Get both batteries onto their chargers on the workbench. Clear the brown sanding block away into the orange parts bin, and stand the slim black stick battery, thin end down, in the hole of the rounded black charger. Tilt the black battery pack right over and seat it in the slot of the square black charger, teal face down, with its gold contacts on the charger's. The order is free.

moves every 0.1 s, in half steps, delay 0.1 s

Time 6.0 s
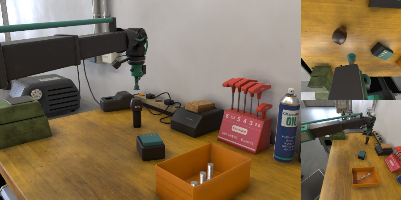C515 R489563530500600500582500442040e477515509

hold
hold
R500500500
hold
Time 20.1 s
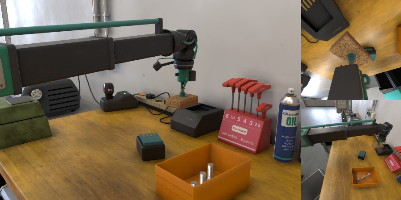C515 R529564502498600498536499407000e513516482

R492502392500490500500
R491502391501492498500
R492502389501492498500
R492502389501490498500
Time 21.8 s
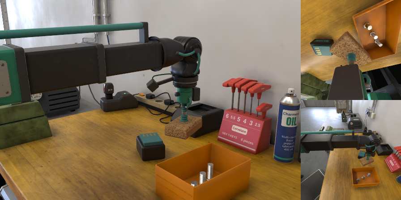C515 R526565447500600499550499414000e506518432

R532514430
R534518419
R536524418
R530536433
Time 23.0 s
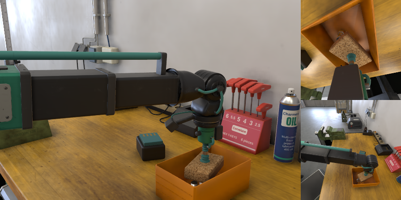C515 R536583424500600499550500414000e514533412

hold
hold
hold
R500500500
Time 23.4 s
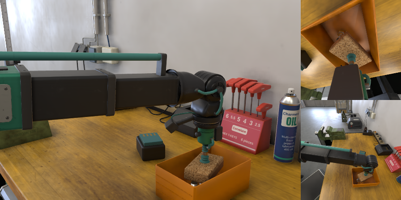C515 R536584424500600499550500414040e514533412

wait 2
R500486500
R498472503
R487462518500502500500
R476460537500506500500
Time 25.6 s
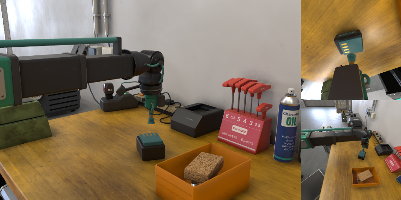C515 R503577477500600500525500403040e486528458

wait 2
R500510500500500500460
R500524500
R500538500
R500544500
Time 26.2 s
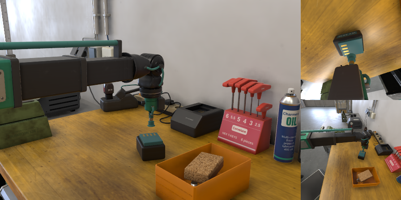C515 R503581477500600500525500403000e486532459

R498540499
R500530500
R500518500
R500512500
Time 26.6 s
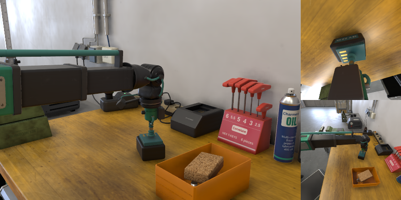C515 R503588477500600500525500403000e486537459

hold
hold
R499490502502500501500
R499480504503500502500
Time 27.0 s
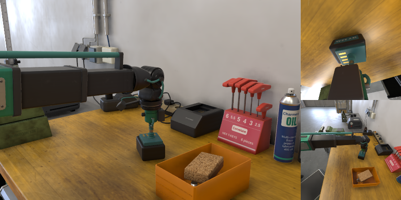C515 R503589477500600500525500403000e486538458

R500470510510496507500
R502466518518490513500
R502464526526488516500
R502468528529488518500
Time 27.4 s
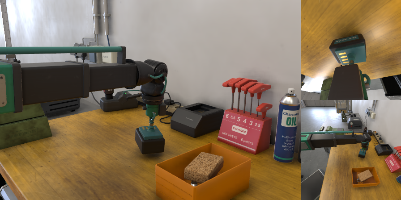C515 R503583481492599512529513405000e489533457

R502470528531486519500
R501474530530486521500
R500480532530486521500
R500488534531486519500
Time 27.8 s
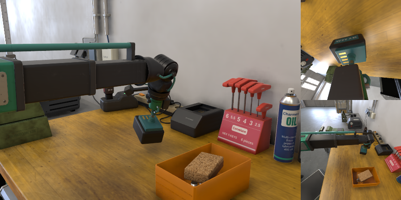C515 R503577487476592531535538414000e497531455

R501496537531486519500
R500502539531486519500
R501504537530486521500
R501504537530486521500
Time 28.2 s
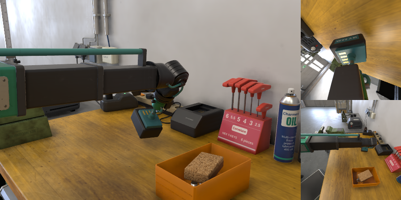C515 R503578495460579546536560428000e504537456

R500504539531486519500
R499504540531486519500
R500504539531486519500
R500504539530486521500
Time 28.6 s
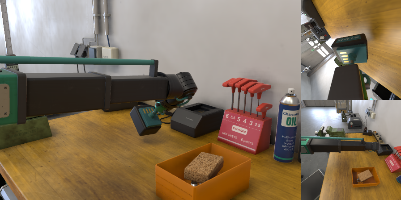C515 R503579503445561557533578447000e511546460

R501504537530486521500
R500504539531486522500
R500506539531486519500
R500504539531486519500
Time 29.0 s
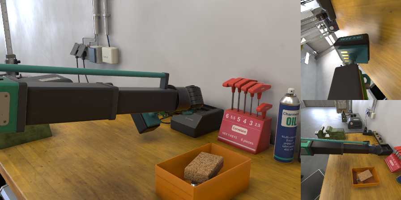C515 R503581512432540561525591468000e518557466

R501506537528488519500
R503512531525490517500
R505522518518492513500
R508530503510496507500
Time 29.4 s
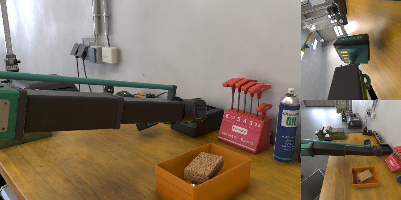C515 R503584518423521561516598486000e522567472

R512530494505498503500
R515526489
R515522489
R514524488
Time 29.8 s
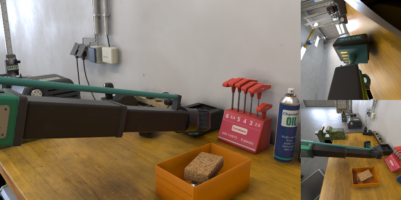C515 R506589516423519560515598489000e526574471

R512524489
R510522492
R508516496
R504512498498500499530
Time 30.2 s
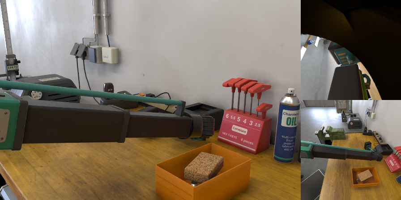C515 R509593514422518560515598489000e528578469

R501508498
R500504500
hold
hold
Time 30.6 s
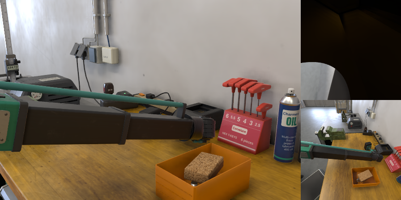C515 R509594514423519560515598488040e528578469

hold
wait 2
R505496496
R510494492498500496500
R516486487492500490500
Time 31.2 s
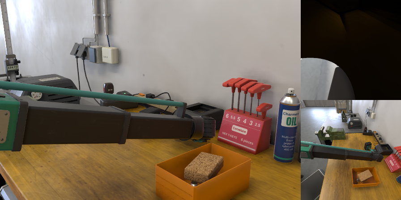C515 R510594513423520560516598488040e529577469

R518476485487500484500
R518468485480500476500
R515466489478500472500
R510464492477500470500
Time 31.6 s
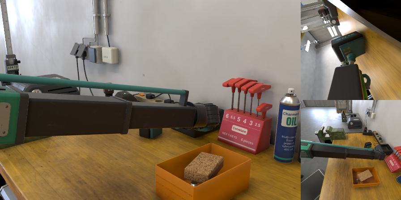C515 R514588510427539557531592476040e530564467

R504464498476500468500
R499464502476500468500
R496464502476500468500
R493468503476500468500
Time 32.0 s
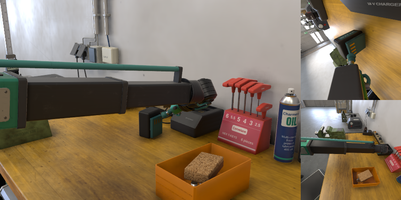C515 R514580510439564547550577461040e525546471

R491472506476500468500
R488476511476500468500
R485482511476500468500
R482484515476500468500
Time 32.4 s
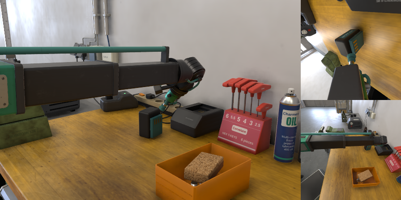C515 R511575512456583534566556449040e515533478

R481488516476500468500
R481488516476500468500
R481488513475500470500
R480492515475500470500
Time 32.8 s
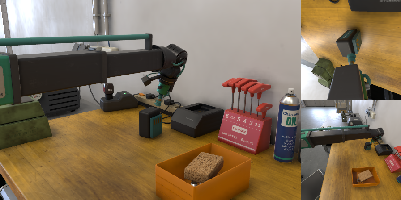C515 R508573515476595518575530441040e503526487

R477496518476500468500
R477498518476500468500
R476498517476500468500
R477500518476500468500
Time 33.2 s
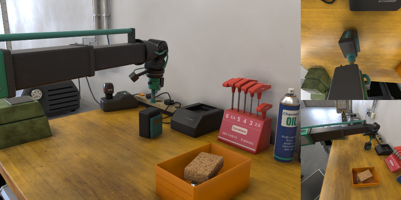C515 R503572519499600501579502439040e489523498

R477500518476500468500
R479502517476500468500
R479504517476500468500
R479508517476500468500
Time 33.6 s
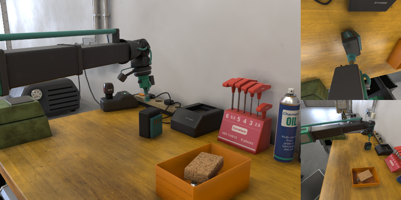C515 R498572522521596484576473441040e475525509

R480512515476500468500
R480514515476500471500
R480514515475500470500
R482514515476500468500
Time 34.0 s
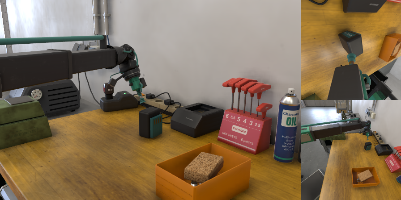C515 R494575525541585468567447448040e463532519

R484516513476500468500
R489520509476500468500
R491522506476500468500
R495524504476500468500
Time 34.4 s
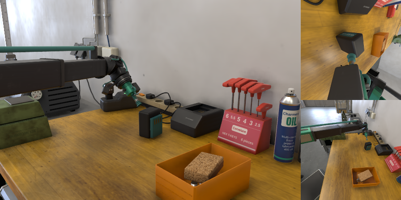C515 R492579527559567454553425459040e454544527

R496524502476500468500
R499528502476500468500
R500528500476500468500
R503528500476500468500
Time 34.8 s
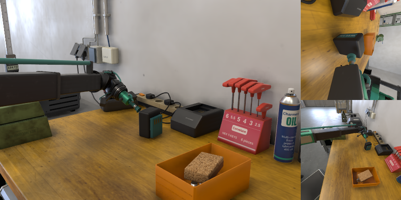C515 R491584528572543445533409474040e448559532

R504528498476500468500
R506530495476500471500
R506528495478500472500
R505520496483500479500
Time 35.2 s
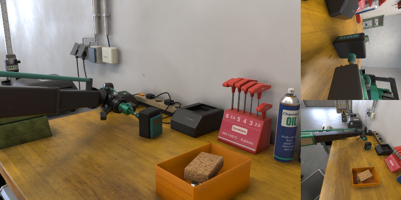C515 R492590527578516440513401490040e446576534

R502512497489500488500
R501504498495500494500
hold
hold
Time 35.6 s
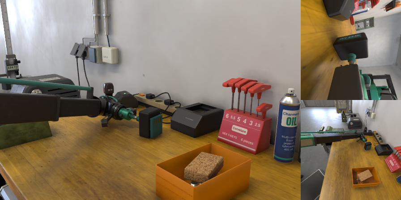C515 R492592527579508439507400495040e446581534

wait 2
R506500495500500500460
R511500491
R516500487
R518500485
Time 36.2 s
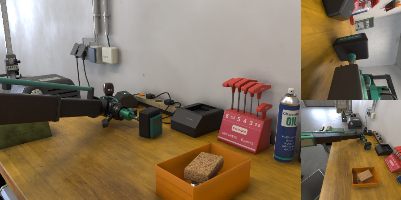C515 R494592525579508439507400495040e448581532

R514500488
R510500492
hold
hold
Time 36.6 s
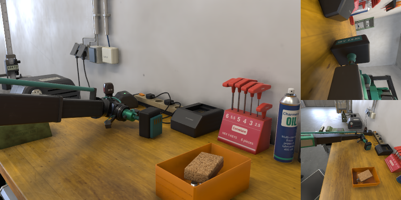C515 R497592523579508439507400495000e450581530

hold
R504496498
R509488494
R515476489500500503500
R519466487500498503500
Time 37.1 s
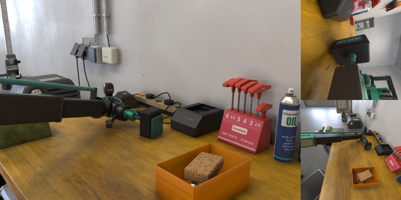C515 R498591523579509439507400495000e451579529

R524460490500492510500
R527458497499484516500
R527456504500480522500
R526456508499476526500
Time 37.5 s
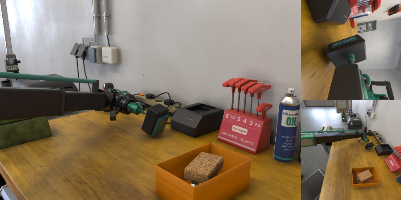C515 R503583521582517445517402496000e454567525

R526456511498474528500
R528458509498474528500
R529458511499474529500
R529458508499476529500
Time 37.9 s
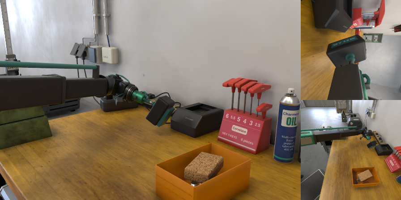C515 R509574523585534460538407501000e458552519

R530462509499474529500
R535466510499474529500
R539476510499474529500
R544482511499476529500
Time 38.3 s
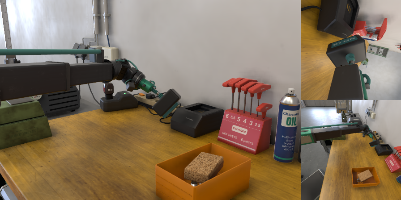C515 R516567525581553476556418510000e467538514

R545486509501476527500
R546486510501474527500
R548488509499474529500
R546488510499474529500
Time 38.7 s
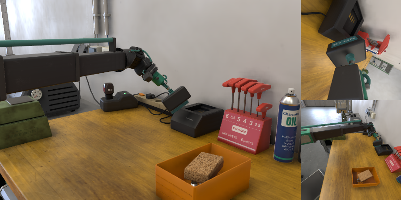C515 R525565528571569490570431521000e480529510

R549486510499474529500
R546488510499476529500
R548486509499476529500
R546488510499474529500
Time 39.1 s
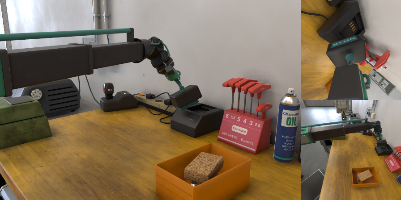C515 R535563530555584501578448535000e497521508

R545492512501474527500
R545496516499476529500
R540502523499476529500
R538506526499476529500
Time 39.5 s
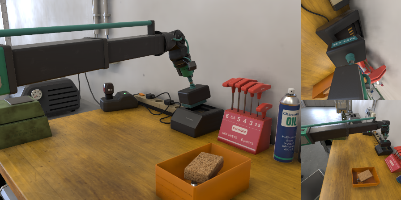C515 R545562533535593509579465550000e515517509

R533512526500478524500
R533514523500484517500
R523514519500490510500
R514510512
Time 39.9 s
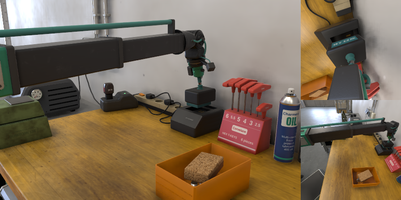C515 R552565538518598513576478561000e528518514

hold
hold
R498498499
R500498500502500501500
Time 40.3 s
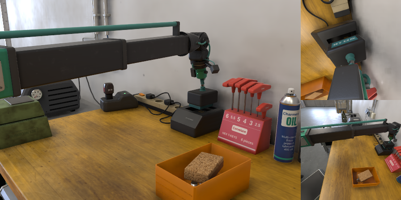C515 R553566539517598513576479562000e529519514

hold
R500496500
hold
hold
hold
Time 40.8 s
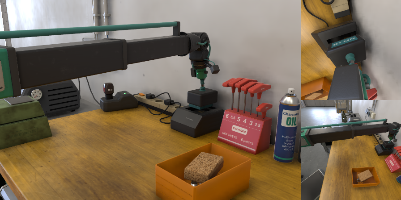C515 R553566539516598514576479562000e529519514

R497500498498502499500
R494504498
R494506498
R496506499498500499500
R498506499
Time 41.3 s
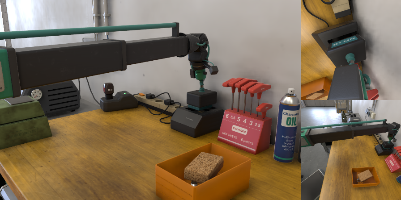C515 R553568539517598513576479561000e528521514

R498508499
R500508500
R500508500
R500508500
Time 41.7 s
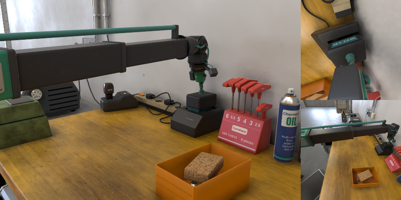C515 R553570539517598512576479561000e528523514

R498508499
R498506499
R500506500
R500506500
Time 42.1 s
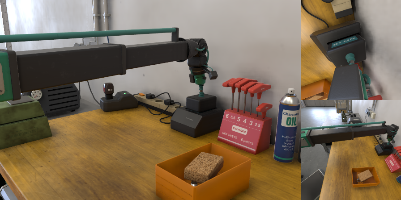C515 R552572539517598512576479561000e528525514

R500506500
R498502499
R498500499
hold
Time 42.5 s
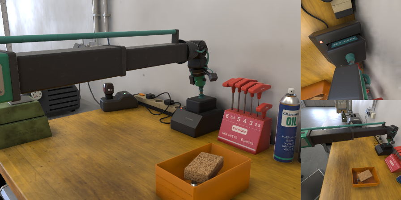C515 R552574539517598512576479561000e528526514

hold
R500502500500500500530
hold
hold
